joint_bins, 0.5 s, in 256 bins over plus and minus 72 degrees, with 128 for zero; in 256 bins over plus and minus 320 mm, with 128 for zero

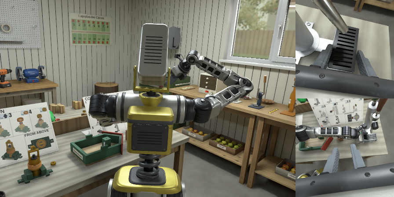R joints 113 56 -67 125 -73 78 30, 367 -106 425, 45 50 -74, 74 -67 0, 28. L joints 58 8 -73 66 -134 42 11, 588 -89 44, 50 -51 -70, -74 -68 -3, 57. Torso joints 476. Base. Camera -903 16 672, 96 0 -26, 1 -100 4

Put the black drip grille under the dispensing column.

128 128 128 128 128 128 128 65 129 125 128 121 135 128 121 109 128 128 128 128
